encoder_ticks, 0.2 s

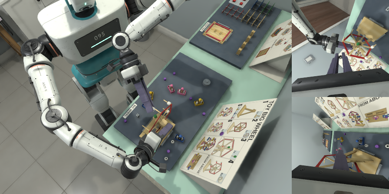R joints 86 16 -99 42 -24 75 -2, 570 28 186, -22 84 -50, 12 -48 -87, 0. L joints 125 17 -105 120 -118 75 -17, 501 -14 321, 80 -15 -58, -41 57 -71, 14. Torso joints 363. Base. Camera 744 -178 972, -39 24 -89, 60 80 -5
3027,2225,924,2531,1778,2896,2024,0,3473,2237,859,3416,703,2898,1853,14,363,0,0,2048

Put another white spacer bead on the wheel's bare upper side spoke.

3027,2225,923,2533,1778,2894,2024,0,3462,2090,810,3425,645,2969,1875,0,363,0,0,2048
